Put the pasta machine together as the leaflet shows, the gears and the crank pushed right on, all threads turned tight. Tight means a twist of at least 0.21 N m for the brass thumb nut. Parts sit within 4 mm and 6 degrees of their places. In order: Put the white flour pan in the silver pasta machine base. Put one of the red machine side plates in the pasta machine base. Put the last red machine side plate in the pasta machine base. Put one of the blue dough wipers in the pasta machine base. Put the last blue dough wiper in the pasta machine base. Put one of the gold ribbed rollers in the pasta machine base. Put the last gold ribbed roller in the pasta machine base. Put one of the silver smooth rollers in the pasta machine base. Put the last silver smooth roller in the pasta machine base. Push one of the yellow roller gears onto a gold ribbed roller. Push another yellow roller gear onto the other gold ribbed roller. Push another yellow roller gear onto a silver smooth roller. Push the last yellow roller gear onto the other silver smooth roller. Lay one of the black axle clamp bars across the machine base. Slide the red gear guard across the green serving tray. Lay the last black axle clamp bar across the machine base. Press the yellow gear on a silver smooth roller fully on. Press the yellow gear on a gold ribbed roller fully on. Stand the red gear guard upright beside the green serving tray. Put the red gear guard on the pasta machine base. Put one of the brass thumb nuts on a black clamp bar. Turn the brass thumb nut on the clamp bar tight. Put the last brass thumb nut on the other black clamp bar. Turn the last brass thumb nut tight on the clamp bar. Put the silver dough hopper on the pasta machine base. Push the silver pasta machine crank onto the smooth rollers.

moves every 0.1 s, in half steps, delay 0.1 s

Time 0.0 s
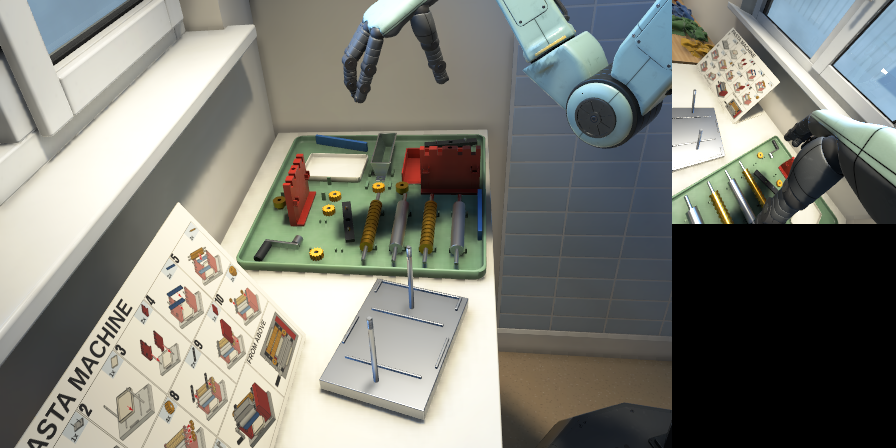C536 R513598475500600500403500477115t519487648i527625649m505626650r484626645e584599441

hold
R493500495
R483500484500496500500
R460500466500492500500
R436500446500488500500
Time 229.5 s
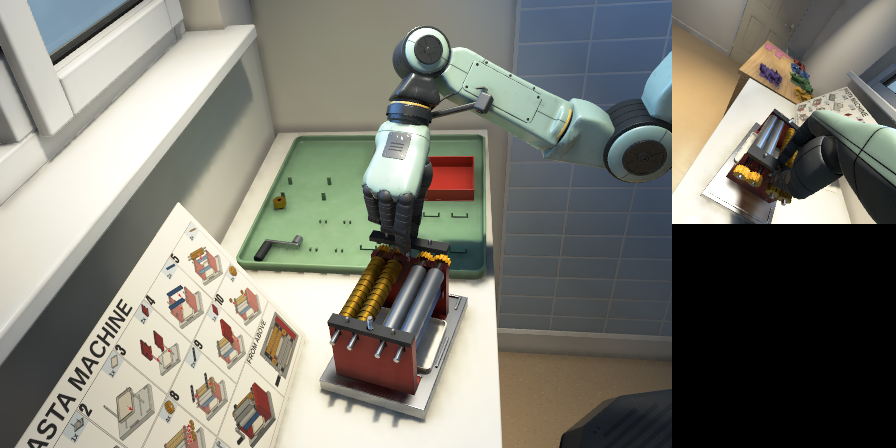C536 R509637426498600498456497410003t520541649i522573650m508554575r487551567e596617445

R500508500
R500508500
R500506500
hold
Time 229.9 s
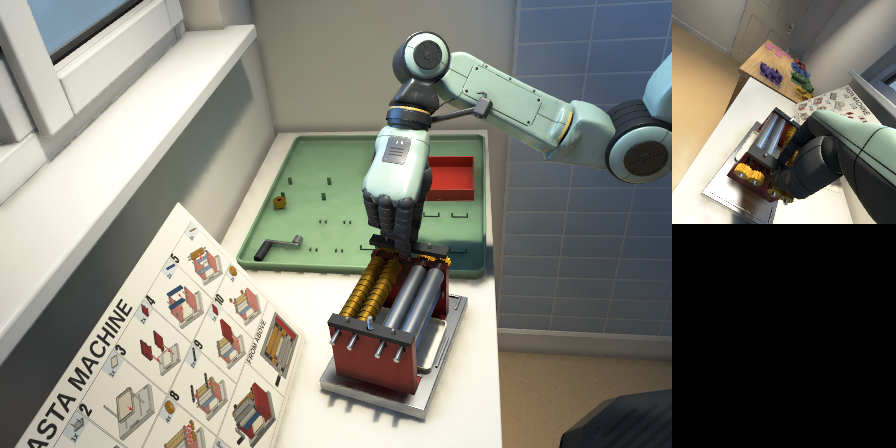C536 R509639426498600498456497410003t520541649i522573650m508554575r487551567e596617445

Rt503514495
hold
hold
R500504500
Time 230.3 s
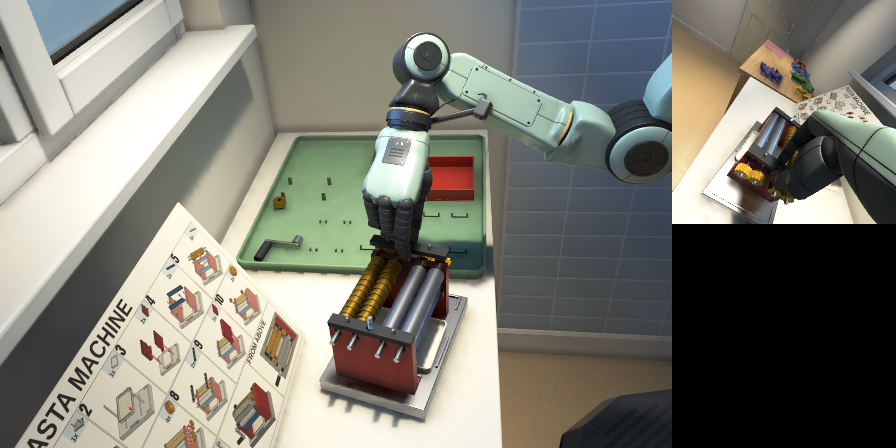C536 R509639426498600498456497410003t521541648i522573650m508554575r487551567e597617445

R500508500
R500512500
R500512500
R500510500502500501500
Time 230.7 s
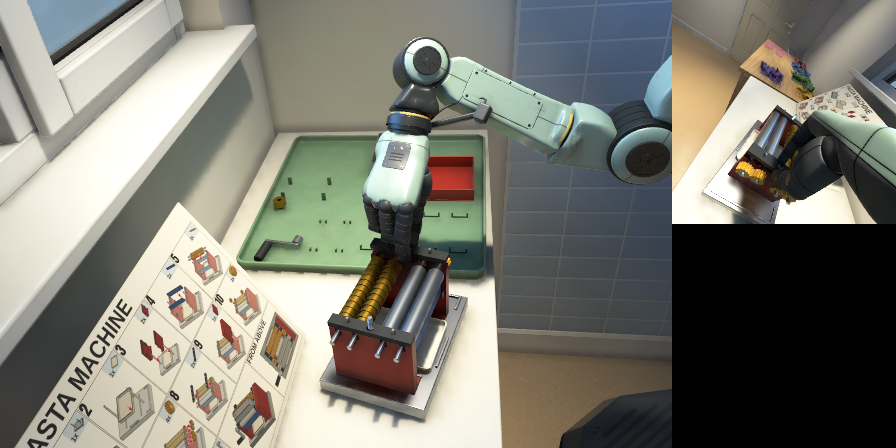C536 R509641426498600498456497410003t521541648i522573650m508554575r487551567e597618445

R500508500
hold
R500502500
hold
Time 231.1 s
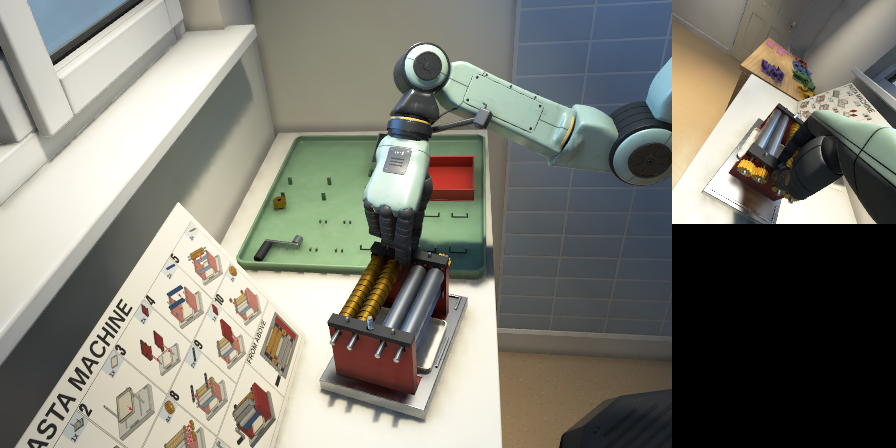C536 R509643426498600498456498410003t521541648i522573650m508554575r487551567e598618445

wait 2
R500500500498498499500
R500502500496494500500
R499504502
R501506503
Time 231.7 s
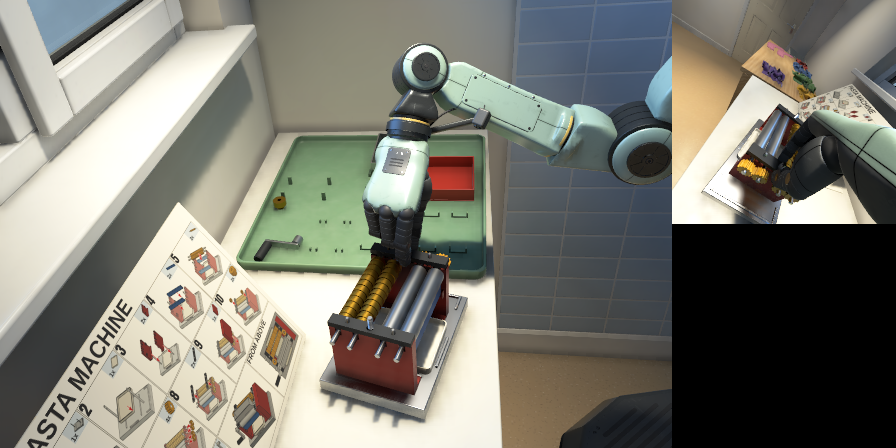C536 R509643426498600497457496410003t521541648i522573650m508554575r487551567e597618445

R502506501500498500500
R502504501
R501502503
hold
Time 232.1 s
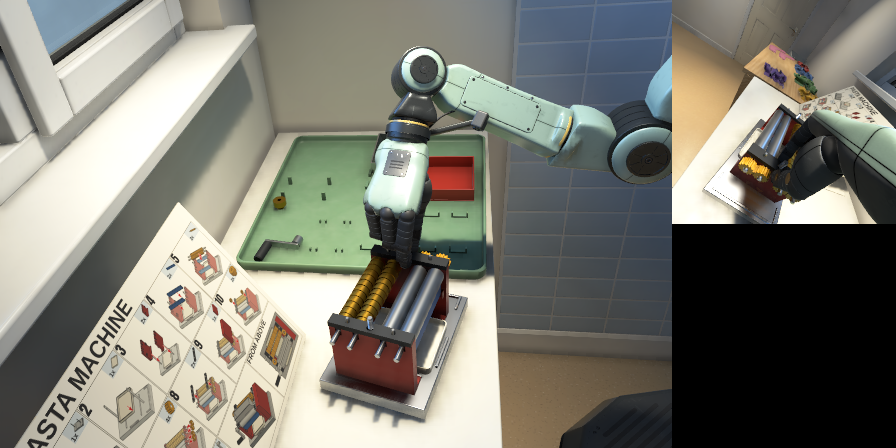C536 R509644426498600496459496409003t521541648i522573650m508554575r487551567e597618445

hold
Rt501510497i501489496
R500502500500502500500t500503499i500496499
Rt500499500i500501500
R500502500500500500500
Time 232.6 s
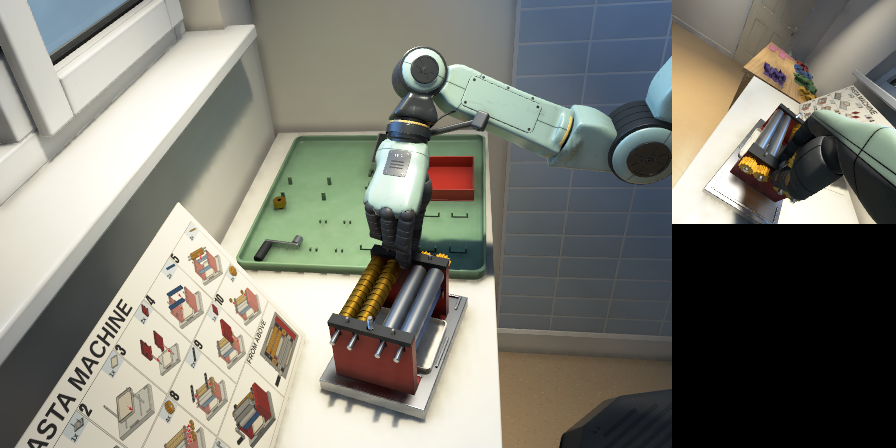C536 R509644427498600496458496409004t521541648i521574650m508554575r487551567e598618445

Rt500499500
Ri500501500
R500492500t501497500i500502500
R501480503i500502500
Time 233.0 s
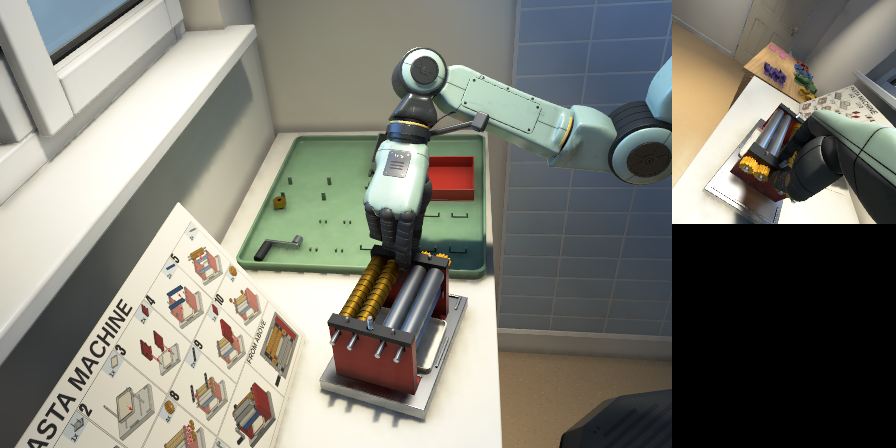C536 R509645427498600496458496409006t521539648i521576651m508554575r487551567e598618445

R505462504497498501500t500498500i500502500m500500501r500500501
R515450511494496504500t499498500m500499506r500498506
R543466533484494513500i499500500m500499507r500497508
R570496550475490520500t499498501m500500507r500497508
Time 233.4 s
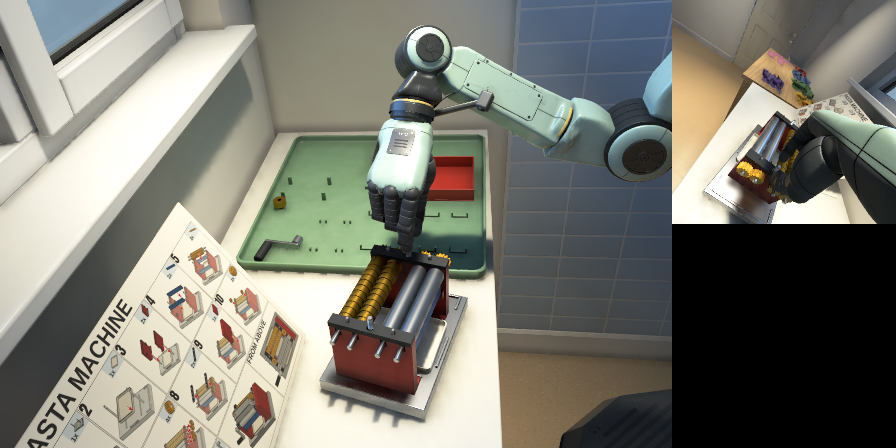C536 R511636428495600493460491409010t521537648i521578651m508553579r487550571e597617446

R578524553469488522500m499501505r500499506
R568544545472488521500m499501504r500500504
R536552517482492512500t499500500r500500503
R506548490492496503500m500500502r500500502
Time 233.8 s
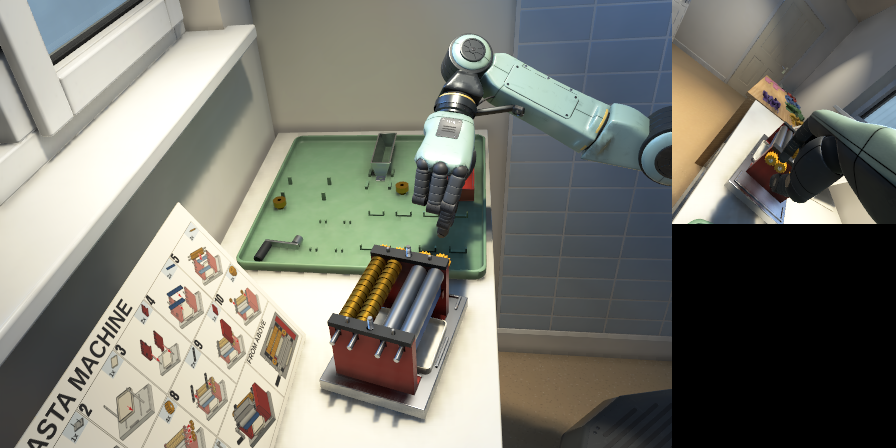C536 R526642438480594472471467410012t520535649i521577651m508554585r487548578e614624450

R493530480m500500502
R492510482500500500500
R496500490m500499502
R498500495
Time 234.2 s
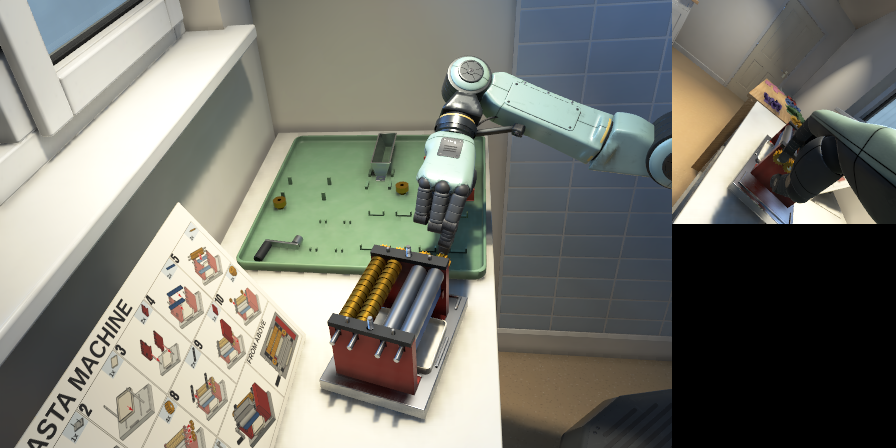C536 R525647434480593470472465410011t519535649i521577651m508554587r487548580e616625449

R497500497
Rm500499501
hold
hold
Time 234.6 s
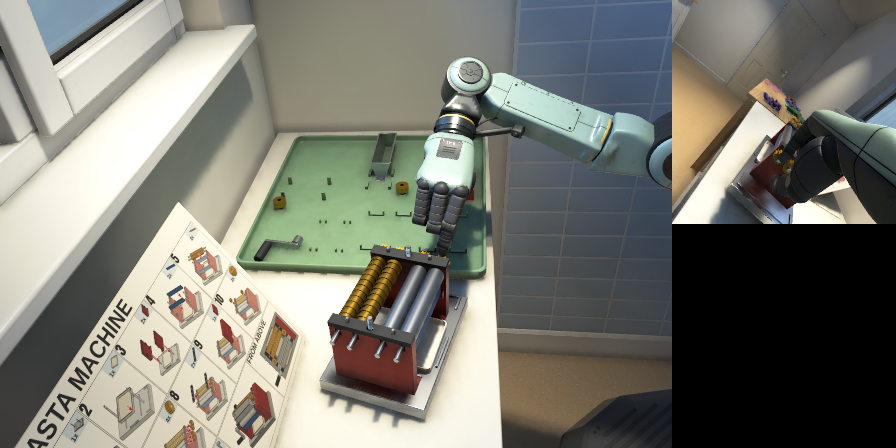C536 R524647433480593470472465410011t519535649i521577651m508552589r487548580e616625449

R505496504
R506492511
R509482519
R514470525
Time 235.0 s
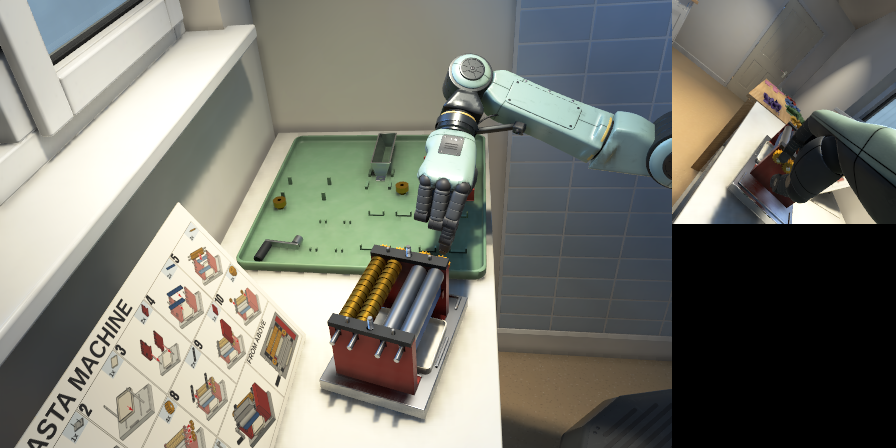C536 R525646435480593470472465410010t519535649i521577651m508552589r487548580e616625449

R512470522
R509476515
R504486506
hold
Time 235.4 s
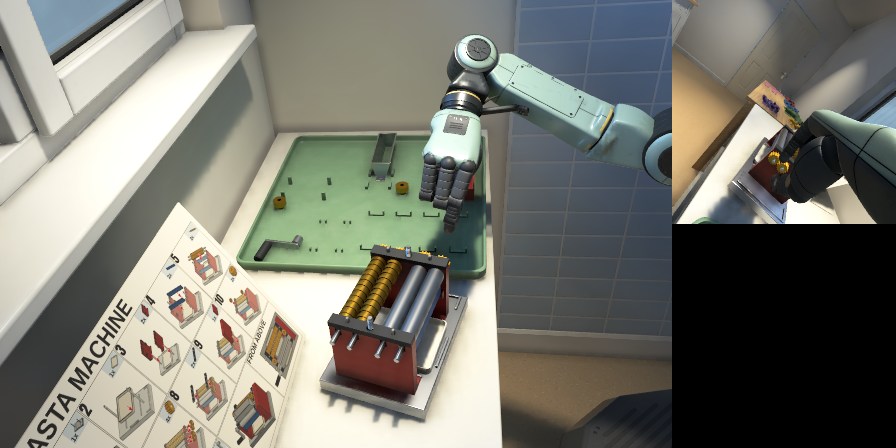C536 R528640439480593470472465411010t519535649i521577651m508552589r487548580e616625451

hold
R500500500
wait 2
R500500500498502495500t500498500i500502500
R497500501496506490500t500497500i499503500
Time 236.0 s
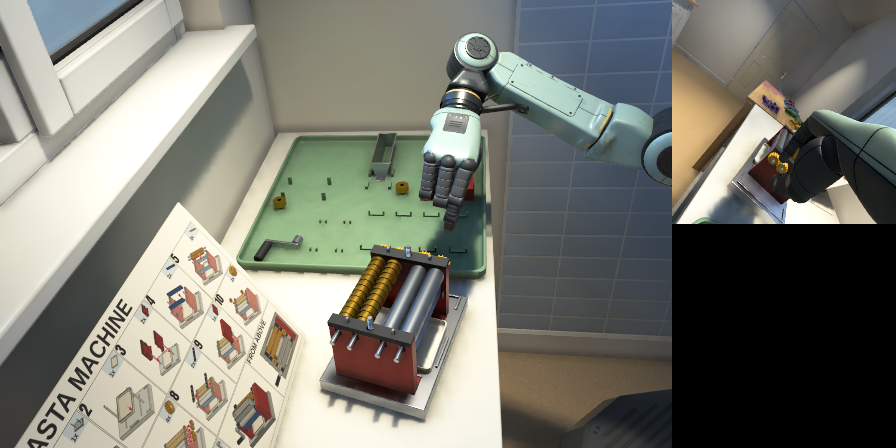C536 R527639439480593470472465410010t519535649i521577651m508552589r487548580e616625451

R497502501493514480500
R497504501488520471500
R495506502486526466500
R495506502485528462500
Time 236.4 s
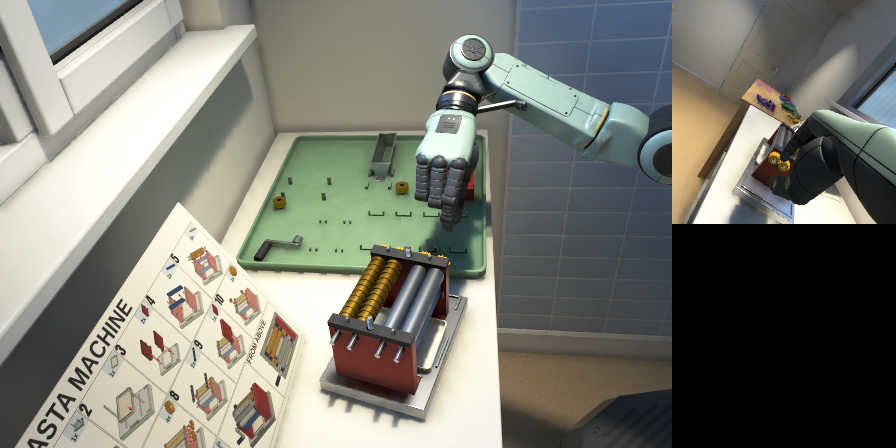C536 R527640439491593466459465416015t519532649i520580651m508552590r487548580e614624452

R497506503484528461500
R496506505485528462500
R496508505485528462500
R497508503485530462500
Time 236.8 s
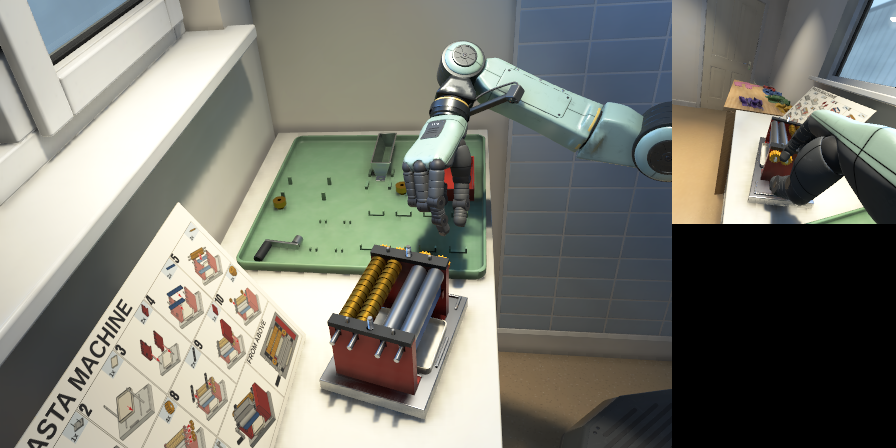C536 R527641439510589455432473432015t519532649i520580651m508552590r487548580e613623453

R498508504485530462500
R498508504484528461500
R498510504484528461500
R498510504485528462500
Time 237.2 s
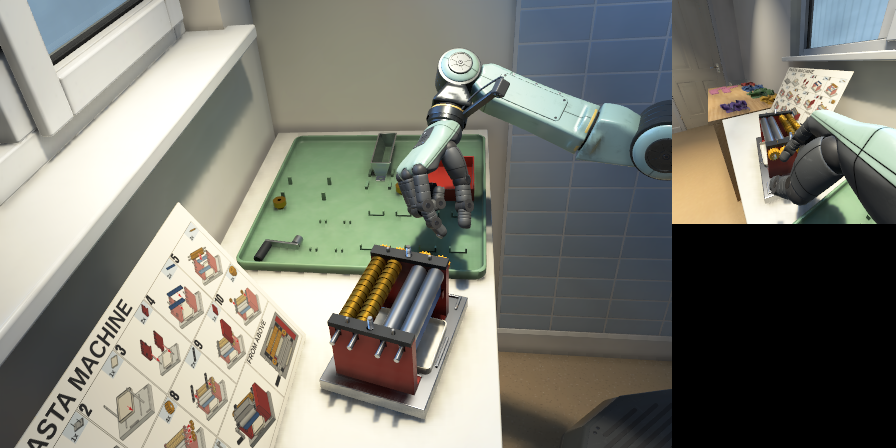C536 R527643440524577441413490451015t519532649i520580651m508552590r487548580e612623454

R498510504485530462500
R498508504485530462500
R501510503484530461500
R501510503484528461500
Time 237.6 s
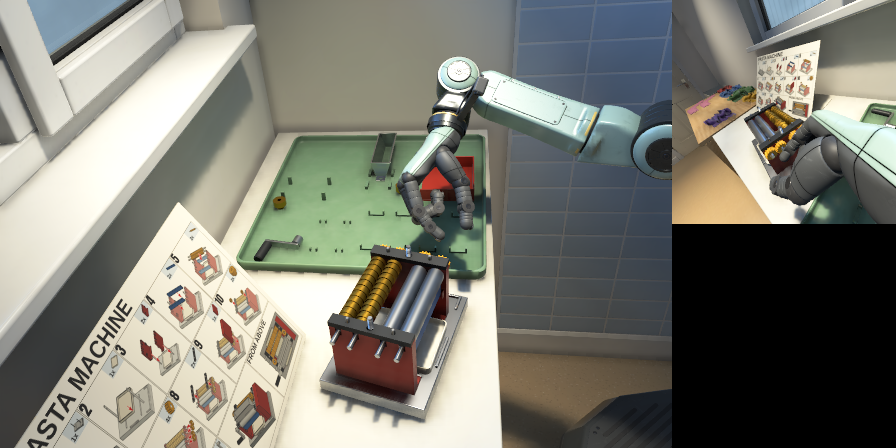C536 R527644440530560426405513472015t519532649i520580651m508552590r487548580e613623454

R501510503485528462500
R503510503485530462500
R503510503485530462500
R504510502485530462500
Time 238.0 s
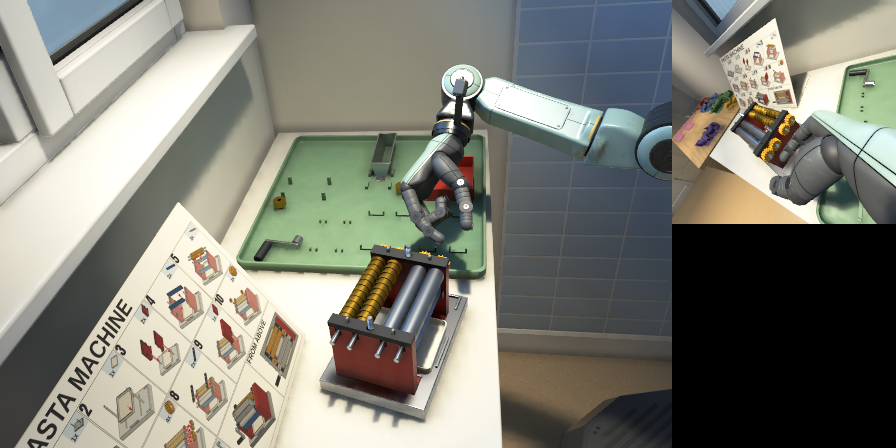C536 R527645440527541413409540490015t519532649i520580651m508552590r487548580e615624454

R504510502484530461500
R504510502483530463500
R504510502485528463500
R504508502485528462500
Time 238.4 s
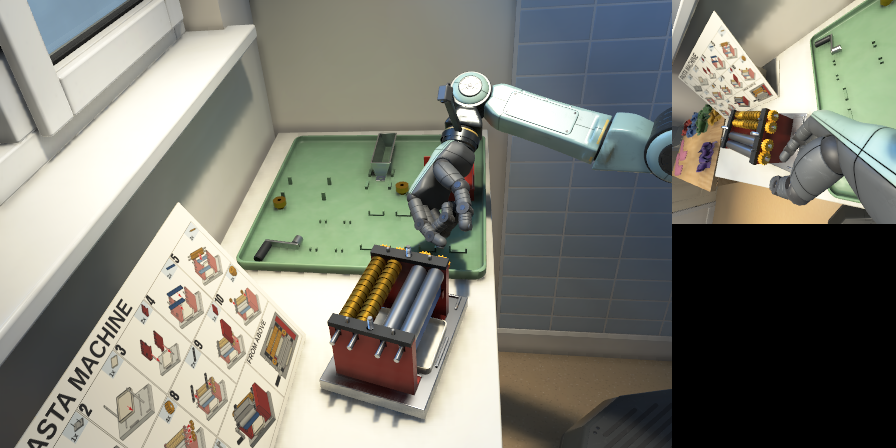C536 R527647440515523404424565503015t519532649i520580651m508552590r487548580e619625452

R504508502485530462500
R506508500485530462500
R507508499483530463500
R504508500483530463500
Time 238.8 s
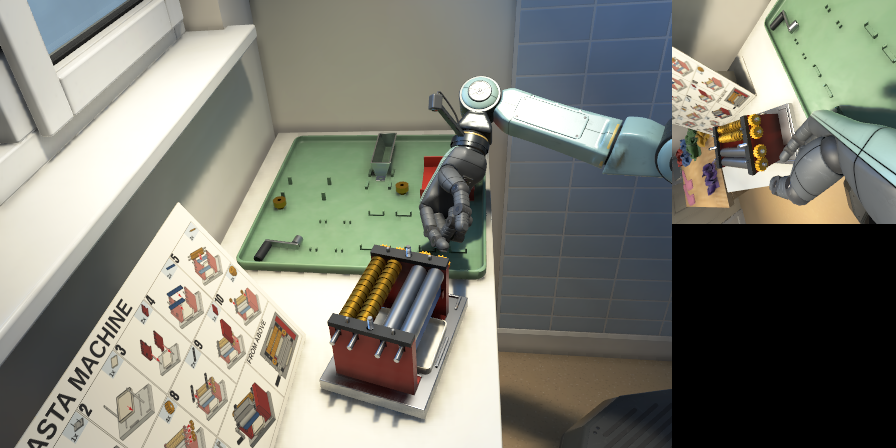C536 R528648440495508400451587510015t519532649i520580651m508552590r487548580e624627450

R504508500484530461500
R505506498485530462500
R506506496485528463500
R505506493486526466500
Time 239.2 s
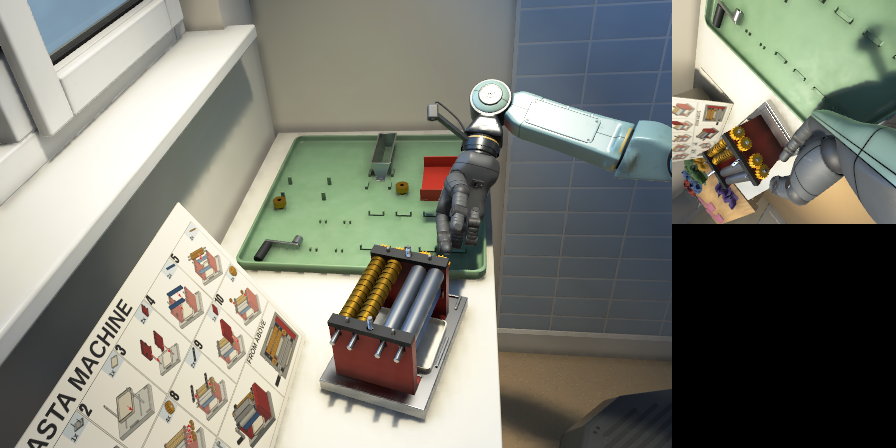C536 R528649440476502403477597507015t519532649i520580651m508552590r487548580e626628448

R498504488489522474500
R494504482492516482500
R494502482496508490500
R493500486
